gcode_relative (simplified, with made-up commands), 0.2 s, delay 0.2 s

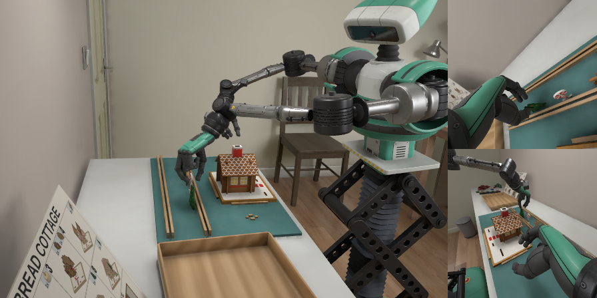R 452 -254 960, -34 51 -79, 74 66 11, 44, tips 15 17 124, 23 76 125, 6 76 125, -10 40 66, -22 40 59. L 642 57 923, -4 20 -98, -99 -16 1, 19, tips 15 -30 124, 24 -64 125, 6 -64 125, -10 -40 66, -21 -39 60. Base. Camera 788 1154 1387, -20 -93 -32, -98 20 5

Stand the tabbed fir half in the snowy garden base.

T2 G91 G1 X-0.7 Y3.3 Z-17.5 A0.0 B-0.5 C0.0 S19.0
